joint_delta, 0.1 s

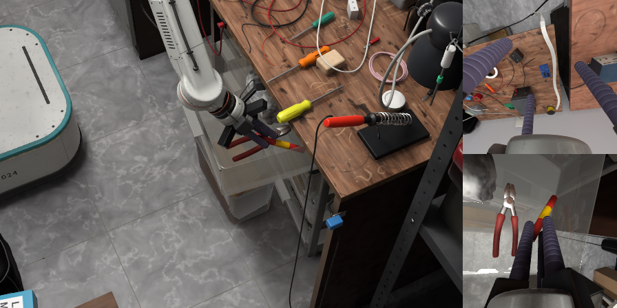R joints 98 20 -37 82 145 -42 -13, 599 -704 575, 57 -28 -77, 67 -38 63, 19. L joints 146 -9 26 73 17 -86 54, 641 -13 996, 0 0 -100, 0 100 0, 116. Torso joints 585. Camera 87 -1563 2041, 24 49 -84, 90 -44 0

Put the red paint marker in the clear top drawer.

R449503519420486541515497 L500500500499501498501500
